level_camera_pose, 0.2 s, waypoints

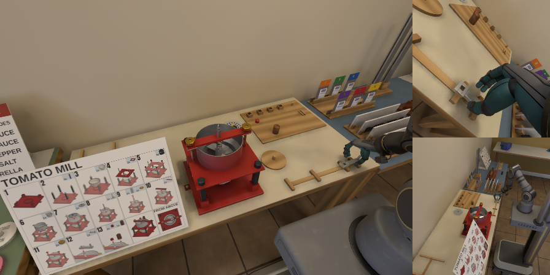R 514 589 480, 0 100 -1, -31 1 95, 30, tips 13 18 104, 18 61 105, 4 61 105. Base. Camera 1409, -4 68 73, 100 6 0
R629647370500600499469501595030t500500500i500500500m500500500 B500500500

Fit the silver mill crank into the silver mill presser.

R629651370500600500470500595031t500499500i500499500
